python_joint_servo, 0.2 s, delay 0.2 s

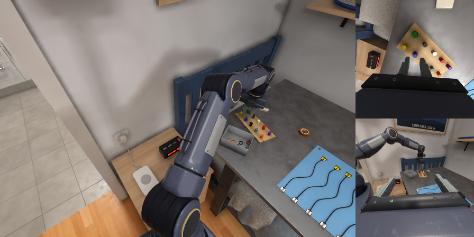R joints 15 16 -2 125 74 74 27, 418 -92 260, 24 97 -7, 96 -23 14, 110. L joints 24 54 5 45 -23 73 12, 623 466 65, 0 0 -100, 49 -87 0, 27. Torso joints 520. Camera 42 72 698, 31 61 -73, 88 -47 -2
right.servo_j([0.255, 0.286, -0.040, 2.173, 1.295, 1.287, 0.469])
right.gripper.move(0.110)
left.servo_j([0.427, 0.940, 0.085, 0.780, -0.404, 1.282, 0.216])
left.gripper.move(0.027)
torso.move(0.520)

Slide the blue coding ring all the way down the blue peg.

left.servo_j([0.400, 0.655, 0.068, 1.171, -0.433, 1.028, 0.303])
